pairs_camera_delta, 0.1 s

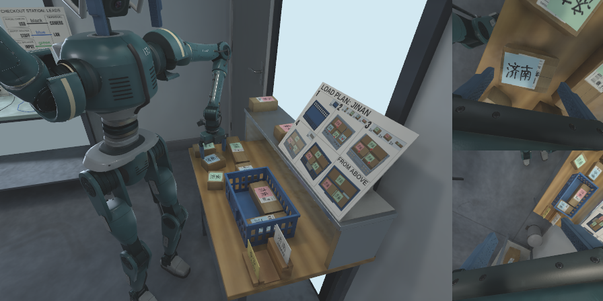R -164 -221 443, 0 84 54, 51 -46 72, 110. L -63 9 1257, 1 83 55, 83 -31 46, 110. Base. Camera 775, 0 -84 -54

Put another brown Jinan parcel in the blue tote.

R: position x=+0 y=+0 z=+0 | L: position x=-1 y=+8 z=+5 rotation rx=+0.0 ry=-0.1 rz=+0.0
